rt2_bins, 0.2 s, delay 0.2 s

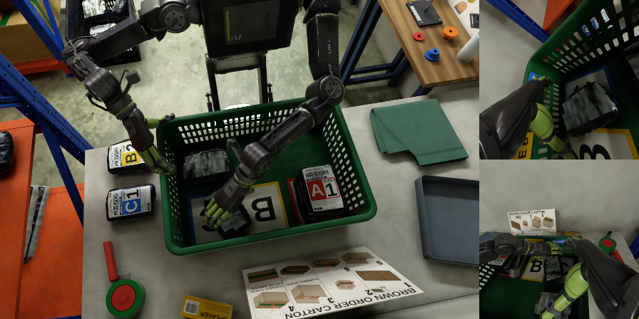R 427 -279 342, 4 69 -72, 99 -12 -7, 96, tips 15 -31 112, 21 124 112, 4 125 113, -12 125 109, -29 119 90. L 570 -157 137, 19 8 -98, -41 91 -1, 96, tips 15 35 108, 21 -128 109, 4 -129 110, -12 -129 106, -30 -124 85. Base. Camera 835 -171 1087, -40 7 -91, 18 98 -1

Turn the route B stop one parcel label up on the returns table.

0 127 127 127 128 128 128 0 128 128 128 128 128 128 128 128 128 128 128 128 128 128 128 128 128 127 128 128 128 0 128 128 128 128 128 128 128 128 128 128 128 128 128 128 128 128 128 128
